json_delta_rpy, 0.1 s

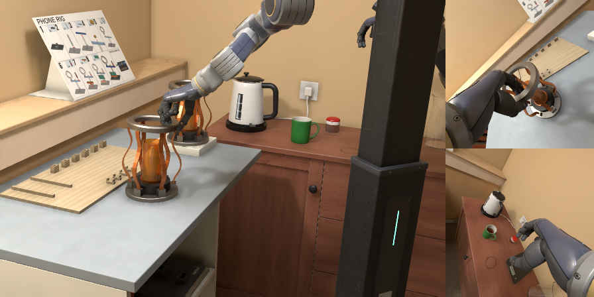R 404 -338 381, 20 1 -98, 98 0 20, 46, tips 15 16 124, 23 77 125, 6 77 125, -10 41 66, -21 39 59. L 241 449 210, 9 14 -99, -69 -70 -17, 15, tips 17 -32 124, 24 -63 125, 9 -62 125, -10 -43 56, -22 -42 51. Base. Camera -1107 981 637, 84 -43 -32, -44 -90 4

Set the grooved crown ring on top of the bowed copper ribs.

{"left": {"position": {"x": 0.2, "y": 0.1, "z": -2.4}, "grip": 0.01}}
